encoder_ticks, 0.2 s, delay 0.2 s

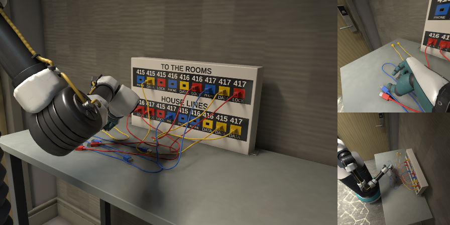R joints -10 39 110 76 -53 10, 398 -232 913, -7 70 -71, 99 11 1, 15, tips 15 26 124, 15 68 126, 7 44 74, -9 40 67, -21 39 59. Torso joints 438. Base. Camera -435 -649 1219, 95 16 -26, 18 -98 3
1935,2490,3302,2918,1447,2160,15,15,26,124,15,68,126,7,44,74,-9,40,67,-21,39,59,438,0,0,2048

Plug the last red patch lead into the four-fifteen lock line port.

2005,2505,3177,3047,1359,2009,15,14,26,124,14,68,126,6,44,74,-9,40,67,-21,39,60,438,0,0,2048
